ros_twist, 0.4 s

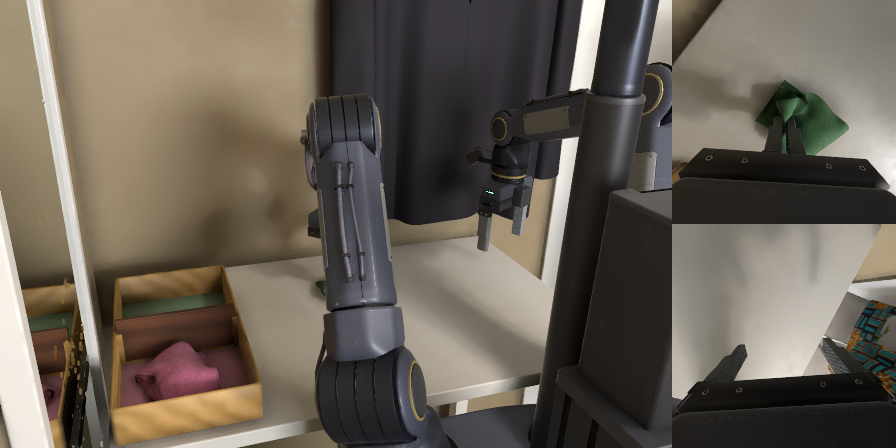R 476 -231 97, 1 0 -100, 42 -91 0, 110. L 530 95 38, 0 0 -100, -70 -72 0, 6. Base. Camera -502 424 580, 88 -28 -38, -30 -95 1

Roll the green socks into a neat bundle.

right_twist: {linear: {x: 0.000, y: 0.000, z: 0.000}, angular: {x: 0.00, y: 0.00, z: 0.00}}
right_gripper: {position: 0.110}
left_twist: {linear: {x: 0.000, y: 0.000, z: 0.000}, angular: {x: 0.00, y: 0.00, z: 0.00}}
left_gripper: {position: 0.040}
cmd_vel: {linear: {x: 0.000, y: 0.000}, angular: {z: 0.000}}
